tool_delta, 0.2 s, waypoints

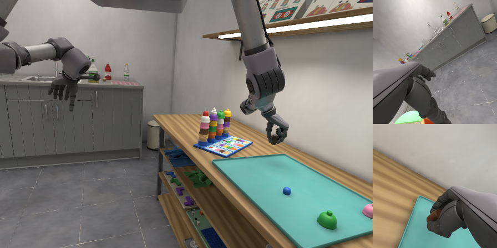R 438 323 998, 0 100 1, 99 0 11, 16, tips 15 30 124, 22 61 126, 5 60 125, -12 41 60, -27 39 55. L -478 204 921, -22 97 8, 64 21 -74, 96, tips 15 12 123, 26 -105 124, 5 -106 125, -16 -106 122, -40 -102 103. Base. Camera 1211, 2 27 96, 100 -8 0

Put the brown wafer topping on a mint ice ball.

R549466470500499495485t501506499i500496498m500497499r500500500l500500500 L500500500500500500500 B500500500
